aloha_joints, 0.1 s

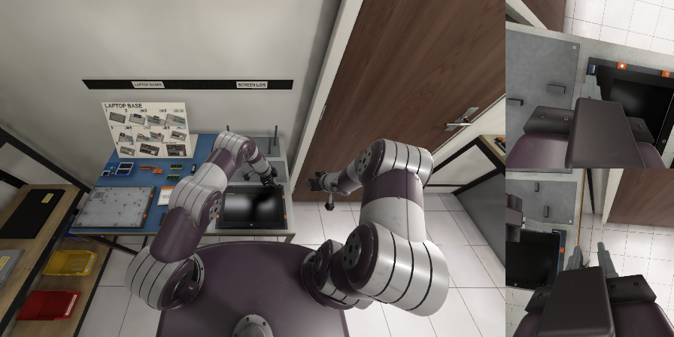R joints 22 -3 76 87 -69 -20 35, 434 -261 139, 52 14 -84, 26 -97 0, 30. L joints -25 69 8 74 -126 -28 67, 488 -107 34, 0 -42 -91, -100 1 0, 0. Torso joints 782. Base. Head 0 55. Camera 15 -2 844, 57 0 -82, 0 -100 0
[-0.441, 1.209, 0.142, 1.288, -2.206, -0.490, 1.166, 0.00, 0.379, -0.051, 1.330, 1.525, -1.199, -0.352, 0.615, 0.32, 0.782, 0.000, 0.000, 0.000, -0.001, 0.959]

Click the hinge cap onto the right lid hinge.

[-0.443, 1.229, 0.139, 1.271, -2.207, -0.490, 1.168, 0.00, 0.379, -0.047, 1.327, 1.523, -1.201, -0.352, 0.617, 0.32, 0.781, 0.000, 0.000, 0.000, -0.001, 0.959]
